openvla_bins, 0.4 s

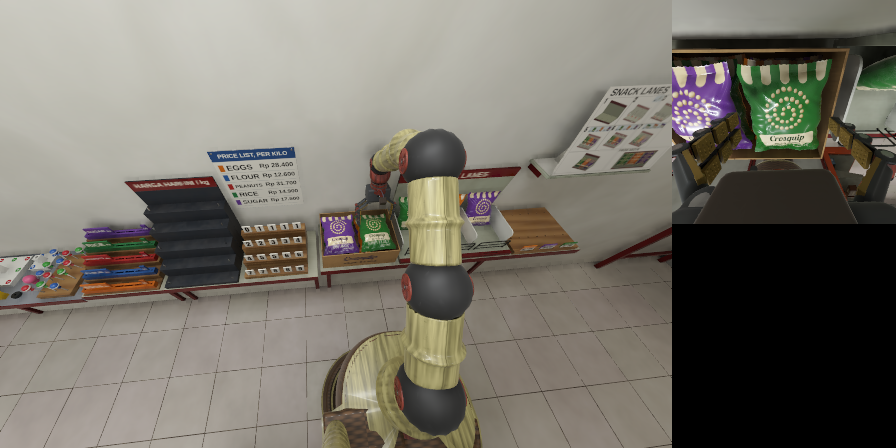R 170 -16 997, 2 74 67, 99 -10 8, 132. Base. Head -6 53. Camera 1791, 0 -60 -80

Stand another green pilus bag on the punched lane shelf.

128 152 158 128 128 128 255 128 128 128 128 128
